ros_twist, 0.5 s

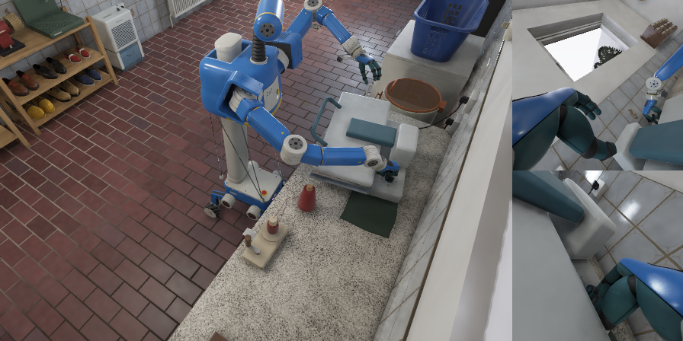R 768 -94 88, 11 8 -99, 80 58 14, 0, tips 21 44 80, 17 47 124, 6 44 74. L 539 233 339, 56 -44 -70, -56 43 -71, 58, tips 15 -10 124, 21 -83 125, 4 -83 125. Base. Camera 688 -1177 1256, -31 55 -77, 88 48 -1

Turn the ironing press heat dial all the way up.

right_twist: {linear: {x: 0.024, y: 0.044, z: 0.000}, angular: {x: 0.00, y: 0.00, z: 0.00}}
right_gripper: {position: 0.000}
right_thumb: {thumb_x: 0.000, thumb_y: 0.000, thumb_z: 0.000}
right_index: {index_x: 0.000, index_y: 0.000, index_z: 0.000}
right_middle: {middle_x: 0.000, middle_y: 0.000, middle_z: 0.000}
left_twist: {linear: {x: 0.000, y: 0.000, z: 0.000}, angular: {x: 0.00, y: 0.00, z: 0.00}}
left_gripper: {position: 0.058}
left_thumb: {thumb_x: 0.000, thumb_y: 0.000, thumb_z: 0.000}
left_index: {index_x: 0.000, index_y: 0.000, index_z: 0.000}
left_middle: {middle_x: 0.000, middle_y: 0.000, middle_z: 0.000}
cmd_vel: {linear: {x: 0.000, y: 0.000}, angular: {z: 0.000}}
